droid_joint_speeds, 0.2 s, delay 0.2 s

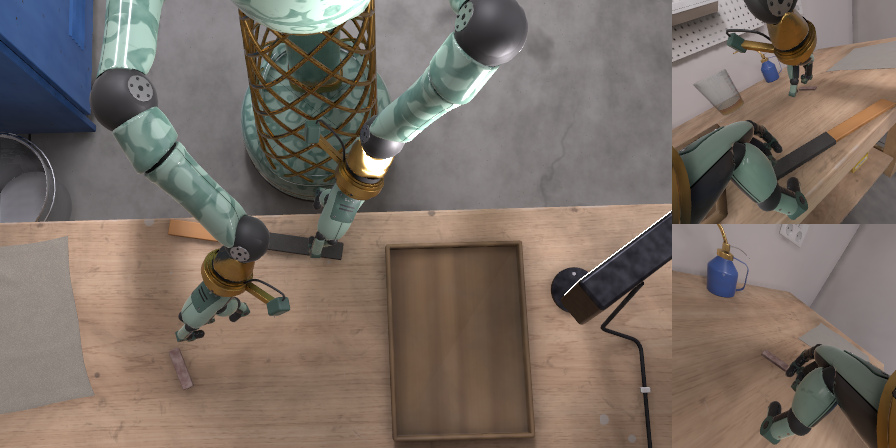R joints 110 6 44 70 84 67 -41, 544 -130 46, 29 13 -95, 41 -91 0, 24, tips 13 14 90, 13 65 91, 5 37 62. L joints 133 7 28 120 13 22 -10, 400 6 43, -7 -38 -92, -99 17 0, 24, tips 13 -14 91, 13 -65 91, 6 -37 63. Torso joints 681. Camera 566 38 1087, -16 0 -99, 3 100 0

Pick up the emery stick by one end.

[-0.15, -0.06, 0.00, -0.38, 0.00, -0.09, -0.13, 0.69, 0.000, 0.000, 0.000, 0.000, 0.000, 0.000, 0.000, 0.000, 0.000, 0.00, 0.00, 0.00, 0.01, 0.00, 0.01, 0.00, 0.70, 0.000, 0.000, 0.000, 0.000, 0.000, 0.000, 0.000, 0.000, 0.000, 0.000]
